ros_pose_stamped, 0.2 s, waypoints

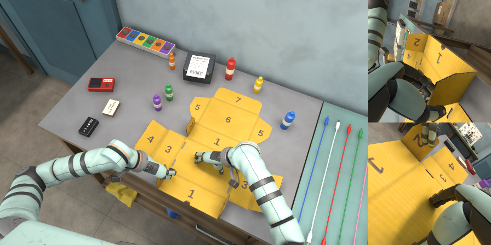R 516 -12 13, 1 3 -100, 1 100 3, 81, tips 13 -9 103, 18 88 105, 4 88 105. L 421 113 62, 47 0 -88, 0 100 0, 26, tips 13 -20 104, 18 -59 105, 3 -58 105. Base. Camera 167 -96 903, 46 24 -86, 44 -90 -1
right_pose: {position: {x: 0.5156, y: -0.0116, z: 0.0132}, orientation: {x: 0.005, y: 1.000, z: 0.014, w: 0.004}}
right_gripper: {position: 0.0806}
right_thumb: {thumb_x: 0.0126, thumb_y: -0.0089, thumb_z: 0.1032}
right_index: {index_x: 0.0179, index_y: 0.0876, index_z: 0.1047}
right_middle: {middle_x: 0.0035, middle_y: 0.0875, middle_z: 0.1052}
left_pose: {position: {x: 0.4215, y: 0.1127, z: 0.0615}, orientation: {x: 0.002, y: 0.970, z: -0.001, w: 0.242}}
left_gripper: {position: 0.0258}
left_thumb: {thumb_x: 0.0128, thumb_y: -0.0202, thumb_z: 0.1044}
left_index: {index_x: 0.0175, index_y: -0.0587, index_z: 0.1052}
left_middle: {middle_x: 0.0033, middle_y: -0.0585, middle_z: 0.1053}
base: {forward: 0.0000, left: 0.0000, turn_left: 0.000}

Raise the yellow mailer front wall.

right_pose: {position: {x: 0.5159, y: -0.0122, z: 0.0066}, orientation: {x: 0.004, y: 1.000, z: 0.002, w: 0.001}}
right_thumb: {thumb_x: 0.0122, thumb_y: -0.0072, thumb_z: 0.1033}
right_index: {index_x: 0.0179, index_y: 0.0879, index_z: 0.1052}
right_middle: {middle_x: 0.0034, middle_y: 0.0883, middle_z: 0.1063}
left_pose: {position: {x: 0.4222, y: 0.1132, z: 0.0613}, orientation: {x: 0.002, y: 0.970, z: 0.000, w: 0.241}}
left_gripper: {position: 0.0174}
left_thumb: {thumb_x: 0.0128, thumb_y: -0.0252, thumb_z: 0.1044}
left_index: {index_x: 0.0175, index_y: -0.0547, index_z: 0.1052}
left_middle: {middle_x: 0.0033, middle_y: -0.0535, middle_z: 0.1053}
base: {forward: 0.0001, left: 0.0002, turn_left: 0.000}
